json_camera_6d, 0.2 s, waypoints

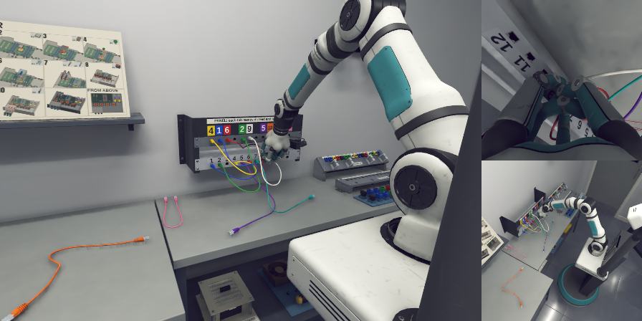R 134 -5 1067, -12 71 69, -92 19 -35, 7, tips 0 -2 141, -14 5 114, 7 12 140, -5 17 142, 21 7 89. Base. Camera 1308, 2 -96 -27
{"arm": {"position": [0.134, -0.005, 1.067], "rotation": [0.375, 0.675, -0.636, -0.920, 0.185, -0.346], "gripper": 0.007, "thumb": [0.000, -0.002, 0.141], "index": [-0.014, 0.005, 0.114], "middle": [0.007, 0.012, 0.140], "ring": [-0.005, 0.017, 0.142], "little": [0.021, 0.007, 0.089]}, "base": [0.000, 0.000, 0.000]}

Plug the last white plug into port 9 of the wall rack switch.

{"arm": {"position": [0.136, -0.003, 1.064], "rotation": [0.375, 0.670, -0.640, -0.919, 0.180, -0.350], "gripper": 0.000, "thumb": [0.000, 0.013, 0.129], "index": [-0.019, 0.006, 0.107], "middle": [0.002, -0.001, 0.131], "ring": [-0.004, 0.003, 0.134], "little": [0.020, 0.006, 0.093]}, "base": [0.000, 0.000, 0.000]}
